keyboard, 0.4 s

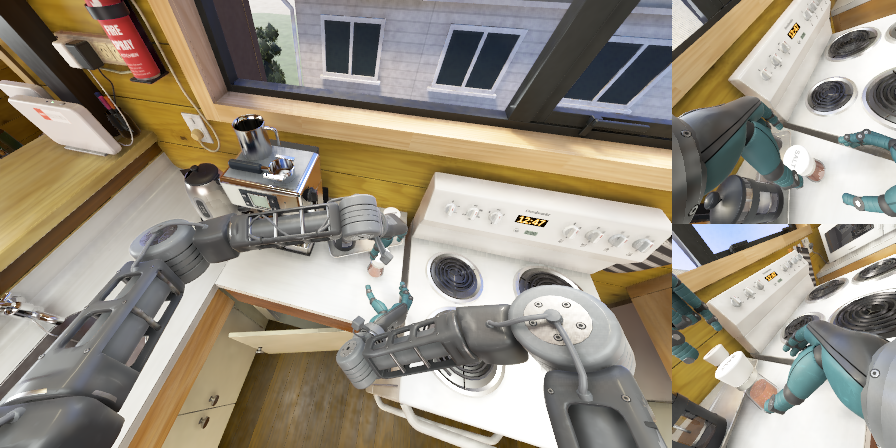R 144 636 222, -4 42 90, 100 0 4, 84, tips 15 -2 124, 21 96 125, 4 96 125, -12 97 121. L 137 531 297, 0 100 -1, -81 0 -59, 56, tips 15 1 124, 15 -95 125, 6 -43 74, -10 -41 66. Base. Camera 714, 0 82 58, 100 0 0

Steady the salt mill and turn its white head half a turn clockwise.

R> a4 f11 w43 x14 thumb 0 10 0 index 0 -7 0 middle 0 -7 0 ring 0 -9 0 L> a3 f34 w8 q1 x1
